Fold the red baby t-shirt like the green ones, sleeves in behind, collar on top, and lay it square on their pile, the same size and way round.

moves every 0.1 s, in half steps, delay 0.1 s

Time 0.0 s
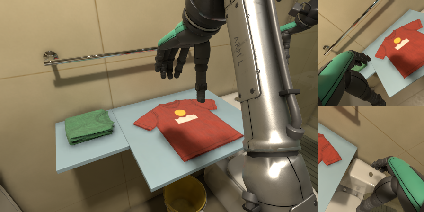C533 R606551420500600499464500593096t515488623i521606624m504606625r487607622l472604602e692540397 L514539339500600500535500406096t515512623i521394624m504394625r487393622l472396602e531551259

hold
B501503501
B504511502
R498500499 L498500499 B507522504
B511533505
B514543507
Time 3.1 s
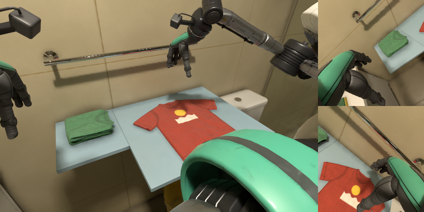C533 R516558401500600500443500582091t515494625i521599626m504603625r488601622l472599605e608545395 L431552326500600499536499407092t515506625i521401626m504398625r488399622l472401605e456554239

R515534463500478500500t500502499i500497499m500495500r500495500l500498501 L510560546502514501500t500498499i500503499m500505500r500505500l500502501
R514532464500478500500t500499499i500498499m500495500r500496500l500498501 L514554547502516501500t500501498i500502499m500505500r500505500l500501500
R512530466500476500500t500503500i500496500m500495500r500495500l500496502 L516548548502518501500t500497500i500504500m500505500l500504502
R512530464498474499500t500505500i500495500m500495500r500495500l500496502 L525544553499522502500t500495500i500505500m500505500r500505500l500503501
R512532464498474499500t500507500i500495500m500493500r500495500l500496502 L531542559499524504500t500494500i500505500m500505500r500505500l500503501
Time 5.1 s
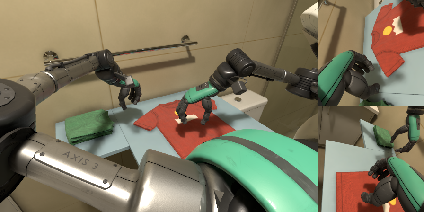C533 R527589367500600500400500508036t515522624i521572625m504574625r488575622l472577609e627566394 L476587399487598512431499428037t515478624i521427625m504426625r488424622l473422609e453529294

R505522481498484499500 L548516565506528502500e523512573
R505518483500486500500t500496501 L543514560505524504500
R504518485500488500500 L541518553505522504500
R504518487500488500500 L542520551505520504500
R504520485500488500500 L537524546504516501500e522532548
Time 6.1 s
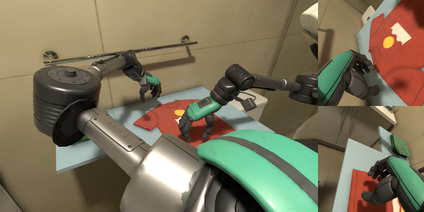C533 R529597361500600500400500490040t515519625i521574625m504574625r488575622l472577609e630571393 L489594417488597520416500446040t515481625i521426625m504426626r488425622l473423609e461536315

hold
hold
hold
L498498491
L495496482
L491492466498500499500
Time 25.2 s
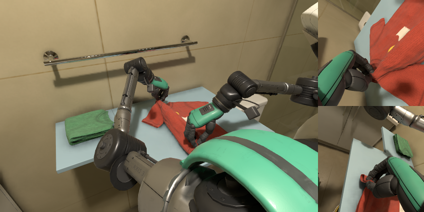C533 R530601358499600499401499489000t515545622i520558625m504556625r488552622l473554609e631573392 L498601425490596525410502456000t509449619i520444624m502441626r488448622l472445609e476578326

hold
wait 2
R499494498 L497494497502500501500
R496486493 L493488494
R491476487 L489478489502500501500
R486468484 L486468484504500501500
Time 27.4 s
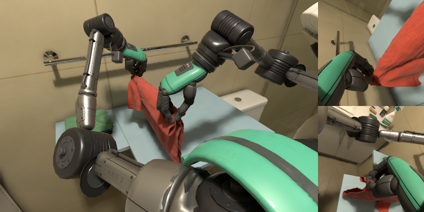C533 R506559338501600500401501490000t515545622i520558625m504556625r487552622l473554609e591548390 L473560405483592537410501457000t509449619i520444624m502441626r488448622l472445609e461566315

R468458481 L468458481501500502500
R468458481 L466458482
R466456480 L466456482502500501500
R466456480 L466456480
R466456480 L464458480
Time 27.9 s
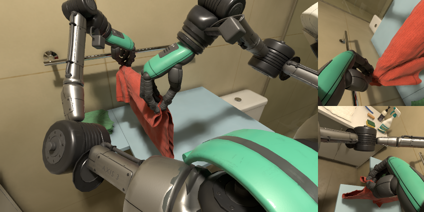C533 R497548333501600500401501490000t515545622i520558625m504556625r487552622l473554609e581539384 L464549400483591538410501457000t509449619i520444624m502441626r488448622l472445609e459559314

R466458482e480450476 L466458482e493466494
R467462483e488442476 L469462485
R473466486e494442476 L473466486
R479472488e496452478 L479474488
R486478492e502466486 L484480491502500501500
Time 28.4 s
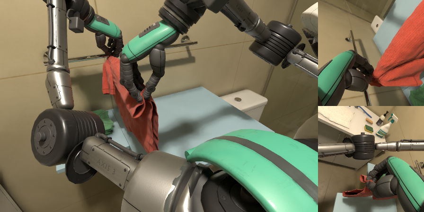C533 R490540330501600500401501490000t515545622i520558625m504556625r488552622l473554609e578526378 L457541397483591538410501457000t509449619i520444624m502441626r488448622l472445609e458552313

R491486495e503476490 L489486495
R495494496
hold
R500500500
hold
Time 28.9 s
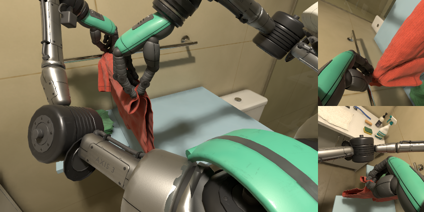C533 R489539329500600500401500490000t515545622i520558625m504556625r488552622l473554609e578523376 L456539396482591539410501457000t509449619i520444624m502441626r488448622l472445609e458551313

hold
hold
hold
hold
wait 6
R504502499e508494502 L504502501
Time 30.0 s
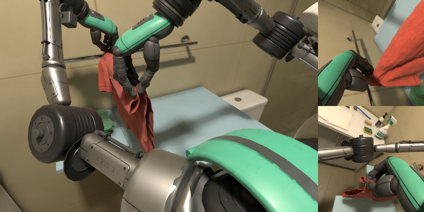C533 R489539329500600500400500490000t515545622i520558625m504556625r488552622l473554609e578523376 L456539396482591539410501457000t509449619i520444624m502441626r488448622l472445609e458551313

R506506502e513494506 L506506502499500502500
R512512503e518492509 L511512505
R515516506499498502500e523496515 L515516506
R519524507 L521522508
R520528510 L522526510500498500500
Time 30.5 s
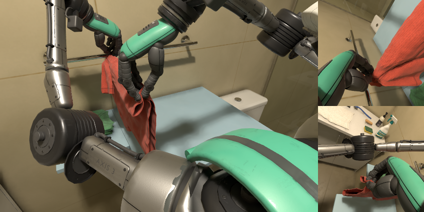C533 R492542330500600500401500489000t515545622i520558625m504556625r488552622l473554609e582522379 L459543397482591538410500457000t509448619i520444624m502441626r488448622l472445609e458554313

R522528510 L523528513
R524528511 L524530511
R526530511 L528530512
R529532514 L529530514
R533536517 L533536517
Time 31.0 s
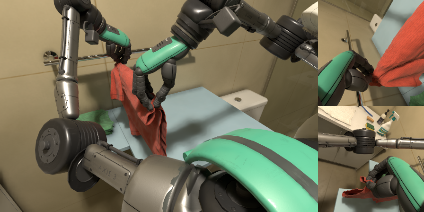C533 R499551334499600500401499489000t515545622i520558625m504556625r488552622l473554609e589527385 L466551401481591538410500456000t509448619i520444624m502441626r488448622l472445609e459559313

R536540520 L536538520498500499500
R540542522 L539542523
R542544522 L541544524498500499500
R543546525 L543546525498500499500
R543546525 L543546525
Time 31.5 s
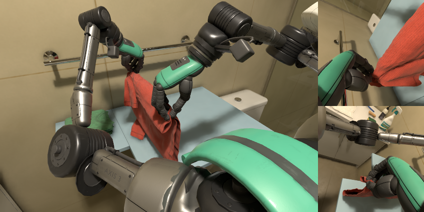C533 R508562339499600500401499489000t515545622i520558625m504556625r488552622l473554609e600534391 L476562406482591536410499456000t509449619i520444624m502441626r488448622l472445609e461566315

R543546525 L541544524499500498500
R543544525 L541544524
R541544524 L541542524498500499500
R539544525 L541544526496500499500
R539544525 L539544525
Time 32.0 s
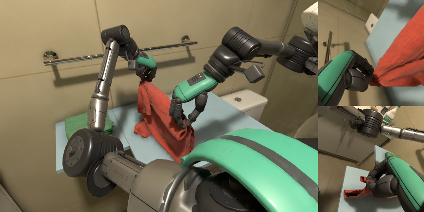C533 R519573346499600500401499489000t515545622i520558625m504556625r488552622l473554609e613542395 L486573413483592534410499456000t509449619i520444624m502441626r488448622l472445609e466571319

R539544525 L538544527499500498500
R538544527501502498500 L538544527497500497500
R538546527 L538544527
R538544527498502499500 L536544529496500499500
R538544527 L538542527
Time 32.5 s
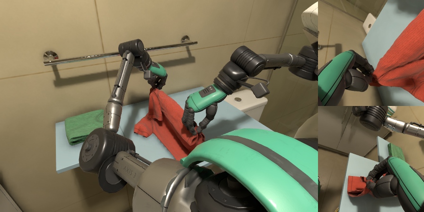C533 R529585353500600499400500490000t515545622i520558625m504556625r488552622l473554609e627550396 L496585420484594531410500456000t509449619i520444624m502442626r488448622l472445609e471575323

R536540527 L536540527496500499500
R536538527 L534538526
R534538526498502499500 L532536526496500499500t511472482
R533538524 L532536526496500499500
R530536525498502499500 L532536526496500501500
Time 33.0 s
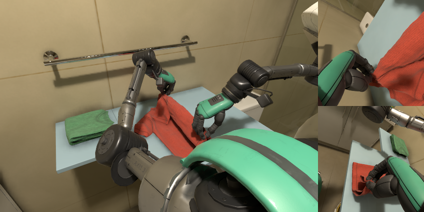C533 R538595359500600497400499492000t515545622i520558625m504556625r488552622l473554609e641556392 L505595427485595528410499456000t509448619i520444624m502441626r488448622l472445609e478576328

R530534525498502499500 L532534526495500505500
R531532523496504499500 L530532525495500505500
R529530523 L531528523495500505500
R528528520498502499500 L528526520495500505500
R526524520498502499500 L528522518494500507500
